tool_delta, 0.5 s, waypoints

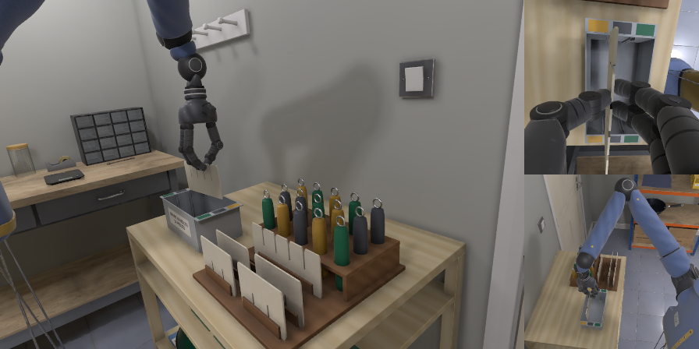R -189 214 895, -2 99 -11, -80 -8 -60, 0, tips 0 -10 175, 15 9 177, -15 9 177. Base. Camera 432, -3 28 96, 100 10 0

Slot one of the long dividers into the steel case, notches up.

R501495560500491499500t500520489i500483492m500483492 B500500500
